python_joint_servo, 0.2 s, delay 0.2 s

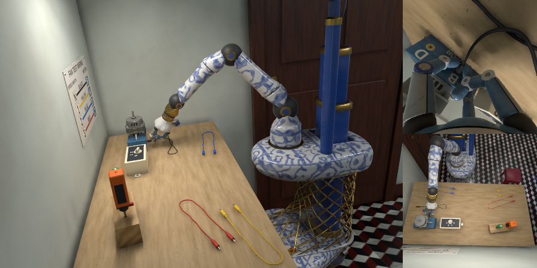R joints 22 36 8 97 -36 15 -79, 666 -192 28, 54 -23 -81, 0 96 -28, 22, tips 0 -30 142, -18 -10 95, 2 -6 136. Torso joints 413. Base. Camera 601 1303 664, -11 -91 -39, -98 16 -10
arm.servo_j([0.381, 0.630, 0.141, 1.686, -0.636, 0.253, -1.379])
arm.gripper.move(0.022)
arm.move_thumb(0.000, -0.030, 0.142)
arm.move_index(-0.018, -0.010, 0.095)
arm.move_middle(0.002, -0.006, 0.136)
torso.move(0.413)
base.move(0.000, 0.000, 0.000)

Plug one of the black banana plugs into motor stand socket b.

arm.servo_j([0.386, 0.629, 0.143, 1.684, -0.636, 0.254, -1.382])
arm.gripper.move(0.023)
arm.move_thumb(0.000, -0.037, 0.142)
arm.move_index(-0.018, -0.010, 0.096)
arm.move_middle(0.000, 0.003, 0.143)
base.move(0.000, 0.000, -0.001)
